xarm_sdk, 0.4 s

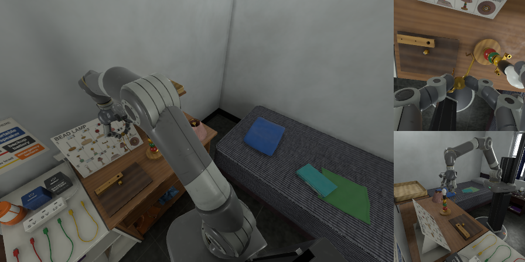R 648 253 1085, 0 0 -100, 46 -89 0, 15, tips 0 -20 175, 30 95 176, 0 18 177, -30 103 174. Base. Camera 12 122 1650, 62 -29 -73, -43 -90 0
arm.set_servo_cartesian([648.0, 253.1, 1085.5, -180.0, -0.3, 27.1])
arm.set_gripper_position(82)
arm.move_thumb(0.0, -20.2, 174.8)
arm.move_index(30.3, 94.7, 175.7)
arm.move_middle(0.0, 17.9, 177.3)
arm.move_ring(-30.3, 102.6, 173.6)
base.move(0.0, 0.0, 0.0)

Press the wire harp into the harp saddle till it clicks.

arm.set_servo_cartesian([664.2, 204.1, 1110.2, -180.0, -0.4, 41.1])
arm.set_gripper_position(0)
arm.move_thumb(0.0, 1.3, 164.7)
arm.move_index(30.3, 94.3, 175.8)
arm.move_middle(0.0, -16.1, 160.2)
arm.move_ring(-30.3, 107.7, 170.1)
base.move(-0.1, 0.0, 0.0)
